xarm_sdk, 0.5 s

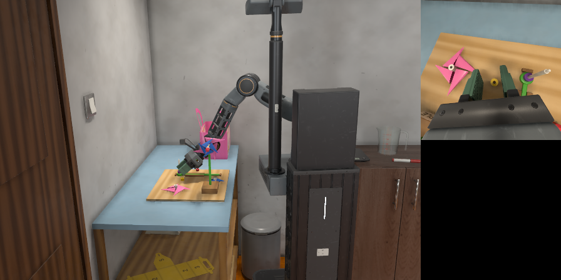R 175 567 69, -17 77 -62, 97 23 1, 36. Base. Camera -1595 467 700, 96 -2 -27, -3 -100 -3
arm.set_servo_cartesian([174.6, 567.4, 69.0, 179.0, -52.0, 103.9])
arm.set_gripper_position(321)
base.move(0.0, 0.0, 0.0)

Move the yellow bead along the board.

arm.set_servo_cartesian([175.6, 567.9, 63.0, 178.9, -52.1, 103.8])
arm.set_gripper_position(267)
